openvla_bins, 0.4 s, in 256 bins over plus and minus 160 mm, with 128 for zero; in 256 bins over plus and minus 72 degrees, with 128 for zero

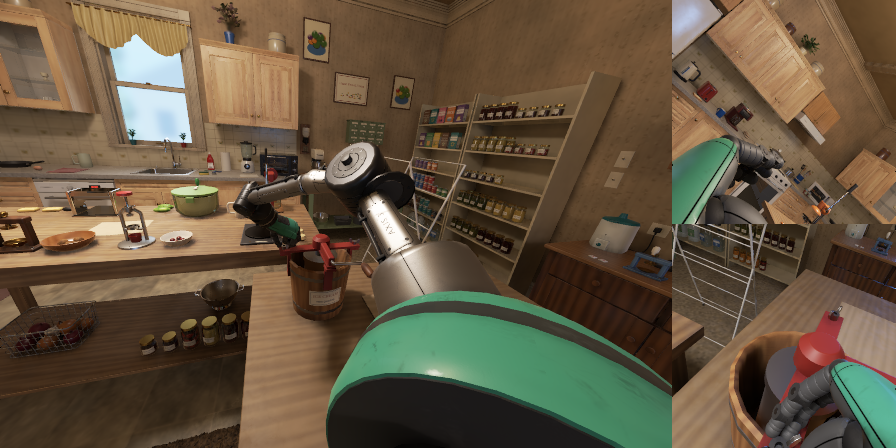R -168 65 734, -21 73 65, 92 -7 38, 12, tips 16 30 124, 23 55 124, 6 59 125, -10 42 56, -22 42 51. L -566 120 -25, -44 -43 79, 83 13 54, 96, tips 15 12 123, 21 -106 124, 4 -106 125, -13 -107 122, -28 -104 102. Base. Head -60 18. Camera 1387, 7 -93 -35

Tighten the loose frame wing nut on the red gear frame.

128 117 124 126 88 108 49 128 124 128 128 131 128 128 133 128 128 128 128 128 128 128 128 128 128 128 128 128 255 128 128 128 128 128 128 128 128 128 128 128 128 128 128 128 128 128 128 128 128
